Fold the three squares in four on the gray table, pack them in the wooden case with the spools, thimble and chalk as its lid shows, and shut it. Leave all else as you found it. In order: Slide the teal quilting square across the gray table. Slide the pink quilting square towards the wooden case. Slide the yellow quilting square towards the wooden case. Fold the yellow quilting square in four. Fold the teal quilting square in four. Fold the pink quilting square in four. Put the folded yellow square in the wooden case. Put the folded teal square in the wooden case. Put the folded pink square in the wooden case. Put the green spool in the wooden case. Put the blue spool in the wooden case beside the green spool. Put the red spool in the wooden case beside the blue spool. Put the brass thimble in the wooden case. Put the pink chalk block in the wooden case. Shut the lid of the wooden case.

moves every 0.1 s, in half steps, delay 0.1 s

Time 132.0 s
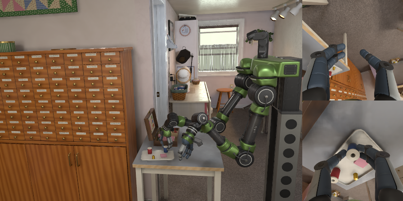C513 R522681671500600500571500430024t500479646i512518647m488522647e616646680 L542655577475597504438487423035t500527645i512475646m488475647e630662586

R502494501t500506498m500496499
R502468501i500497499m500495499
R503434505t500506498i500496498m500494498
R504404520
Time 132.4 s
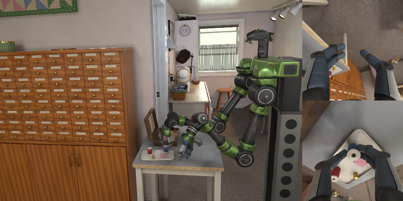C513 R522677672500600500571500430023t500480645i512518646m488522647e615645680 L542655577475597504438487423035t500527645i512475646m488475647e630662586

R506392542500504500500
R510416581500510500500i500496499
R516450616500516500500t500506498
R519478640500520500500t500507498m500493499
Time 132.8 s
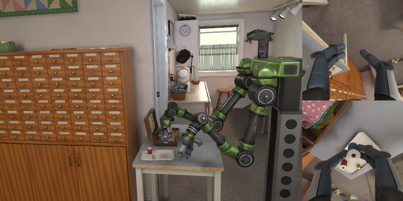C513 R523662683499600500568501426023t500480645i512518646m488522646e612644684 L542655577475597504438487423035t500527645i512475646m488475647e630662586

R519492648500522500500i500495499
R519500648500522500500m500493498
R519506646500520500500
R519506646500520500500m500492498
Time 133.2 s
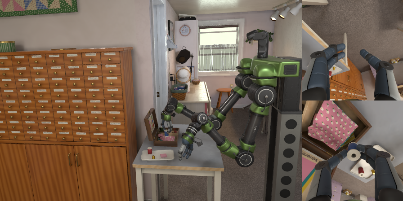C513 R526662709499600500558500418022t500480645i512518646m488522647e613646694 L542655577475597504438487423035t500527645i512475646m488475647e630662586

R521508647501520498500
R521508649500522500500
R519508648500522500500t500508497i500495498
R519508646502522501500
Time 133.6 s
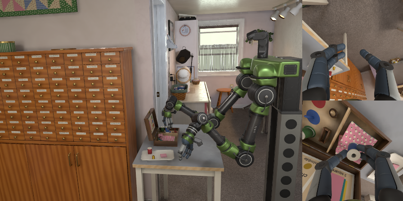C513 R529663734500600499547499412022t500480645i512518646m488522647e614645705 L542655577475597504438487423035t500527645i512475646m488475647e631662586

R519508646502520501500
R519508646502518501500
R518508638502514501500
R514504597502510501500
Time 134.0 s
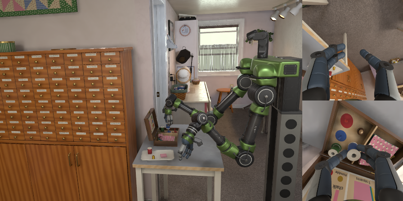C513 R532665760500600499537500407022t500481645i512518646m488522647e613643715 L542655578475597504438487423035t500527645i512475646m488475647e631662586

R508502549
hold
hold
hold
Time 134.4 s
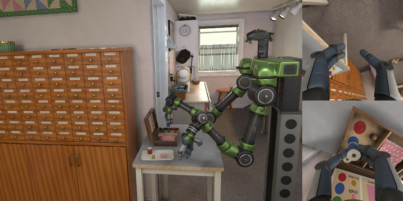C513 R533666766500600500535500406022t500481645i512518646m488522647e613642718 L542655578475597504438487423035t500527645i512475646m488475647e631662586

R503498499
hold
Rt500507498m500491497
hold
hold
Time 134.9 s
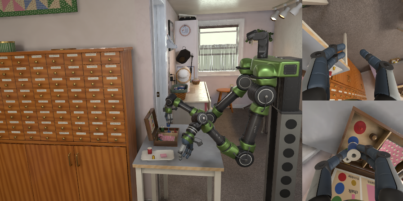C513 R533666766500600500535500406022t500481645i512518646m488522647e613642718 L542655578475597504438487423035t500527645i512475646m488475647e631662586

R501496496
hold
hold
hold
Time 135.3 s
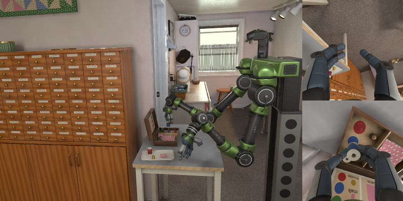C513 R533665766500600500535500406022t500480645i512518646m488522647e613642718 L542655578475597504438487423035t500527645i512475646m488475647e631662586

R503510499
R503522499
R504536499
R503540499
R503546499
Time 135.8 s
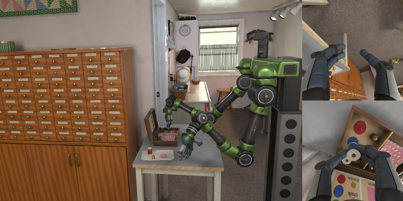C513 R533669766500600500535500406022t500480645i512518646m488522647e615643717 L542655578475597504438487423035t500527645i512475646m488475647e631662586

R503546499
R503534499
hold
hold
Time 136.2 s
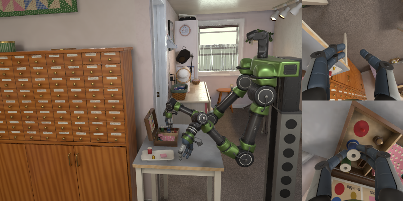C513 R533677766500600500535500406022t500480645i512517646m488521647e616644717 L542655578475597504438487423035t500527645i512475646m488475647e630662586

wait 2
Rt500504499i500498500m500496499
Rt500501500i500500501m500500501
Rt500499500i500502500m500502500
Rt500497500i500503500m500503500
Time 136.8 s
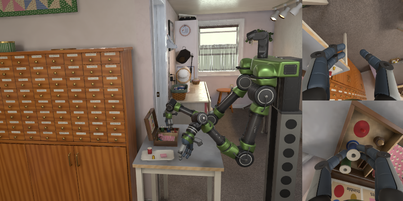C513 R533677766500600500535500406024t500479646i512518647m488522647e616644717 L542655578475597504438487423035t500527645i512475646m488475647e630662586

Rt500496499i500504499m500504499
Rt500495500i500506500m500504500
Rm500502500
hold
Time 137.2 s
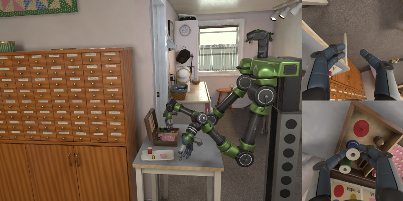C513 R533677765500600500535500406033t500475645i512523646m488526647e616644716 L542655578475597504438487423035t500527645i512475646m488475647e631662586

R503480499i500502500
R503446499
R496420478500498500500
R487416441500494500500
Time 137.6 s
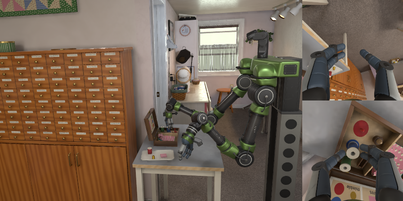C513 R533672765500600500535500406035t500473646i512525646m488526647e615643717 L542655578475597504438487423035t500527645i512475646m488475647e631662586

R475436400500488500500
R467464370500482500500
R464484353498478499500
R464494346498476499500
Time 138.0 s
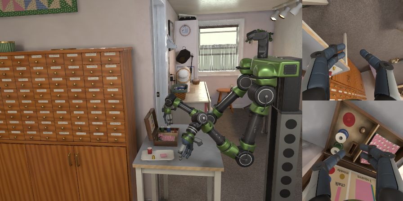C513 R528662748500600501542501409035t500473646i512526646m488526647e612643709 L542655578475597504438487423035t500527645i512475646m488475647e631662586

R462498346498476499500
R462498346500476500500
R460498347500476500500
R458498346500474500500
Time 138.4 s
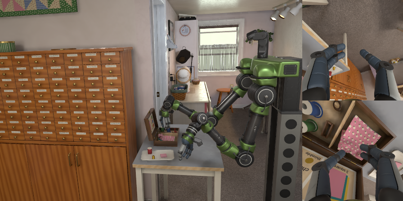C513 R521662722500600500554500416035t500473646i512526646m488526647e609642698 L542655577475597504438487423035t500527645i512475646m488475647e630662586

R450500350498474499500
R440504356498476499500
R427508364499476502500
R417510369499476502500
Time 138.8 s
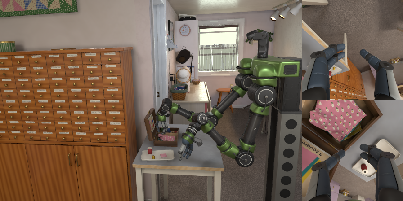C513 R512663696501600500566500425035t500473646i512526646m488526647e603636688 L542655577475597504438487423035t500527645i512475646m488475647e631662586

R410510371499476502500
R408510373497480501500
R425508397497486501500
R456504438
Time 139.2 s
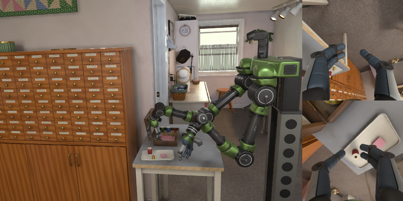C513 R496665673501600500576500435035t500473646i512526646m488526647e592620678 L542655577475597504438487423035t500527645i512475646m488475647e631662586

hold
hold
R503496505499500502500
hold
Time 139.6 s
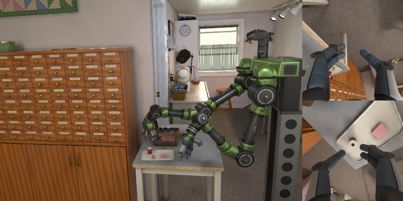C513 R492665668500600500577500436035t500473646i512526646m488526647e590617676 L542655577475597504438487423035t500527645i512475646m488475647e631662586

R501498503
hold
hold
R501538503t500496500i500504500m500504500
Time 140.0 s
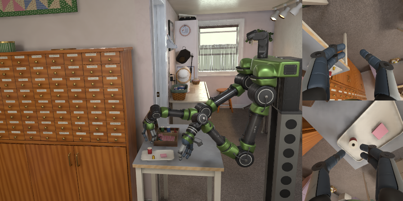C513 R492665668500600500577500436035t500473646i512526646m488526647e590617676 L542655577475597504438487423035t500527645i512475646m488475647e631662586

R499576502
R499592502t500496500m500503500
R502574501
R502544501
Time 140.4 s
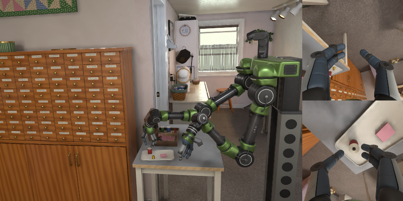C513 R491677668500600500577500436043t500469646i512529646m488530647e589616676 L542655577475597504438487423035t500527645i512475646m488475647e631662586

hold
R504504501
hold
hold
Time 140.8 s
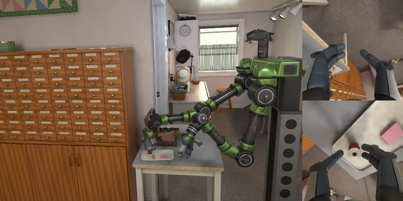C513 R491681668500600500577500436044t500469646i512529646m488530647e589616676 L542655577475597504438487423035t500527645i512475646m488475647e631662586

hold
hold
R503496503
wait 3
Rt500504500i500496500m500496500
Rt500505500m500495500
Rt500505500i500496500m500495500
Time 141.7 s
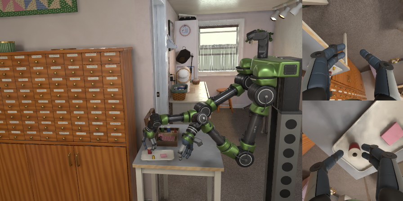C513 R491681668500600500577500436040t500470646i512528646m488528647e589616676 L542655577475597504438487423035t500527645i512475646m488475647e631662586

Rt500505500i500496500m500495500
Rt500505500i500496500m500495500
Rt500505500i500496500m500495500
Rt500505500i500496500m500495500
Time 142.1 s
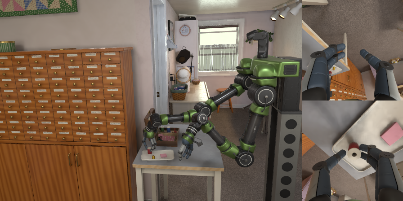C513 R491681668500600500577500436029t500477646i512523646m488522647e589616676 L542655577475597504438487423035t500527645i512475646m488475647e631662586

Rt500505500i500496500m500495500
Rt500500499i500496500m500499500
Rt500503499i500499500m500497499
Rt500507498i500497499m500495498
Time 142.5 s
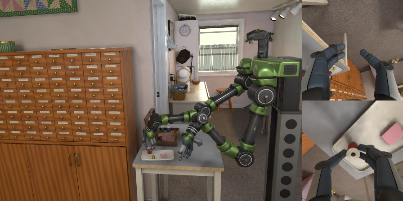C513 R491681668500600500577500436025t500478646i512521647m488520647e589616676 L542655577475597504438487423035t500527645i512475646m488475647e631662586

Rt500510497i500495498m500493498
R503492503
R506466502t500509497i500493498m500493498
R507434504
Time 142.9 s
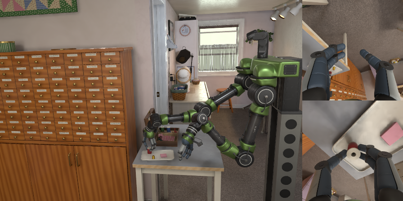C513 R491680669500600500577500436023t500480645i512521646m488519647e590616676 L542655577475597504438487423035t500527645i512475646m488475647e631662586

R516404517
R530392537500504500500
R556418570500510500500
R576450597500516500500
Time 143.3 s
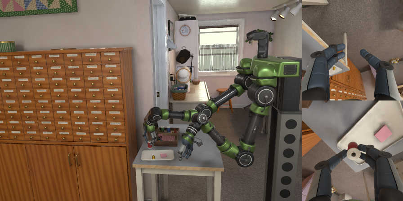C513 R494665672499600500576500435023t500480645i512521646m488519647e593623679 L542655577475597504438487423035t500527645i512475646m488475647e631662586

R589480616501520498500
R594492622501522498500
R591498625501522498500
R586502627501522498500
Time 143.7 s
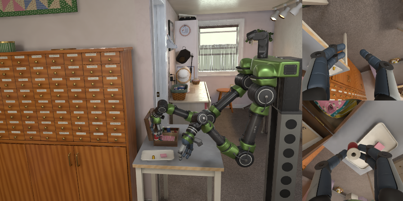C513 R509661691499600500568500427023t500480645i512521646m488519647e603637688 L542655577475597504438487423035t500527645i512475646m488475647e631662586

R580504632501522498500
R575508635501524498500
R571508635501524498500
R568508637500524500500
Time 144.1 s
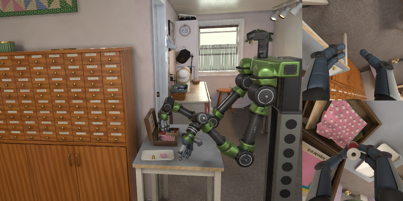C513 R522662714500600500558500418023t500481645i512521646m488519647e612644698 L542655577475597504438487423035t500527645i512475646m488475647e631662586

R566508636500522500500
R566510636500522500500
R566510636501522498500
R566508636503522499500
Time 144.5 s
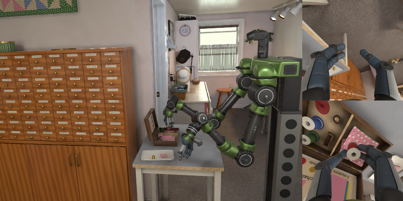C513 R534663737499600499546500411023t500481645i512521646m488519647e618648707 L542655577475597504438487423035t500527645i512475646m488475647e630662586

R566508636503520499500
R565508627502516501500
R545504590
R526500546500504500500
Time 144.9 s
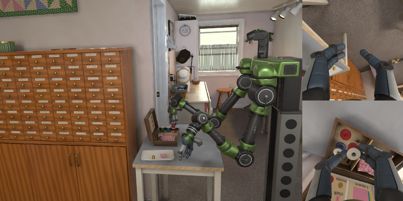C513 R545665761500600500536500407023t500481645i512521646m488519647e623649715 L542655578475597504438487423035t500527645i512475646m488475647e630662586

hold
hold
hold
R501498498
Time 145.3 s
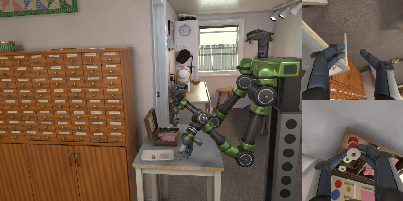C513 R547665764500600500535500406023t500481645i512521646m488519647e623649716 L542655578475597504438487423035t500527645i512475646m488475647e630662586

hold
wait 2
R501500496
R499500496
hold
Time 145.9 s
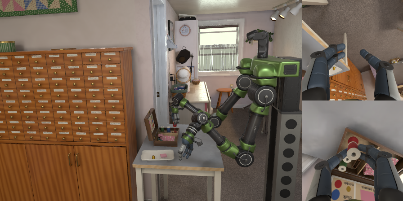C513 R546665764500600500535500406023t500481645i512521646m488519647e623649715 L542655578475597504438487423035t500527645i512475646m488475647e630662586

R501498498
Rt500507498m500492497
hold
hold
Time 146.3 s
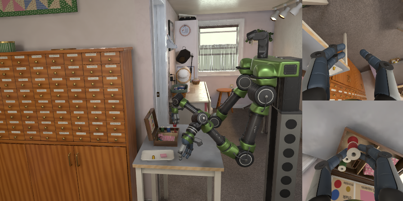C513 R546665763500600500535500406022t500480645i512521646m488519646e623649715 L542655578475597504438487423035t500527645i512475646m488475647e630662586

R503510499
R503522499
R503534499
R502540501
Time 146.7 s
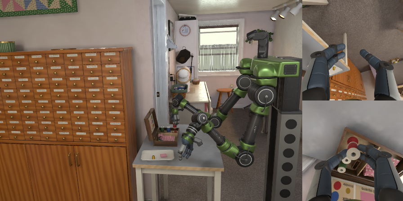C513 R546669763500600500535500406022t500480645i512520646m488519646e624650715 L542655578475597504438487423035t500527645i512475646m488475647e630662586

R503546499
R503548499
R503534499
hold
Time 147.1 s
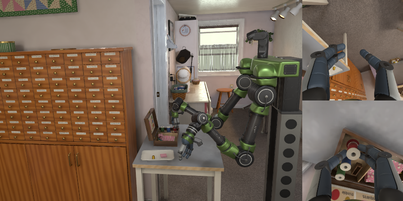C513 R546677763500600500535500406022t500480645i512520646m488519646e626651714 L542655578475597504438487423035t500527645i512475646m488475647e630662586

hold
hold
Rt500506498i500495498m500495498
Rt500502500i500498500m500498500
Rt500499500i500501500m500501500
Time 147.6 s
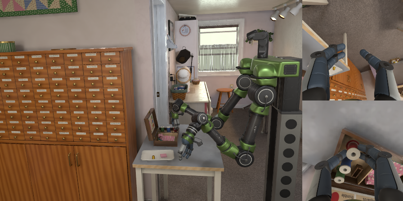C513 R546677763500600500535500406023t500480645i512521646m488519646e626652714 L542655578475597504438487423035t500527645i512475646m488475647e630662586

Rt500498500i500502500m500502500
Rt500497500i500504500m500503500
Rt500496500i500505500m500504500
Rt500495500m500505500
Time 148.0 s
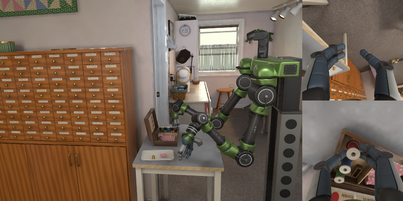C513 R546677763500600500535500406030t500476646i512524646m488522647e626652714 L542655578475597504438487423035t500527645i512475646m488475647e630662586

Ri500502500
Rt500498500
hold
R501492498
R501462498
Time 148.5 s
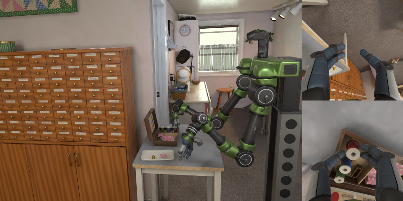C513 R546677763500600500535500406036t500473646i512526647m488526647e626652714 L542655578475597504438487423035t500527645i512475646m488475647e630662586

R497428491
R483416459500494500500
R468426421500486500500
R455452383500472500500
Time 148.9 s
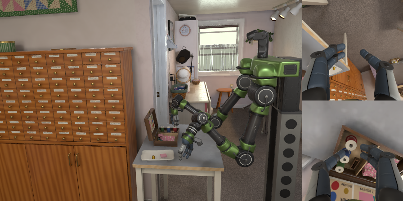C513 R544665758500600500538500407036t500473646i512526647m488526647e622649713 L542655578475597504438487423035t500527645i512475646m488475647e630662586

R447476362500460500500
R442490352500452500500
R438496349500450500500
R438496349500448500500
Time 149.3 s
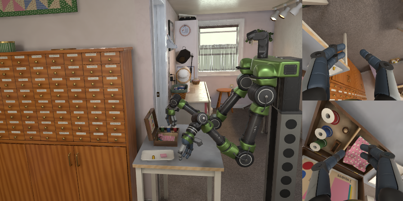C513 R533662733500600500560500420036t500473646i512526647m488526647e618648704 L542655577475597504438487423035t500527645i512475646m488475647e630662586

R438498349500448500500
R441498347497448501500
R441500347497448501500
R440500349497448501500
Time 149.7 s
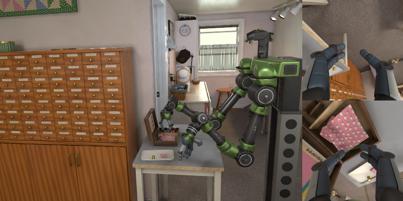C513 R522662707500600500582500443036t500473646i512526647m488526647e614646695 L542655577475597504438487423035t500527645i512475646m488475647e630662586

R440504349499448502500
R440506351499450502500
R440508349499450502500
R440508349497448501500
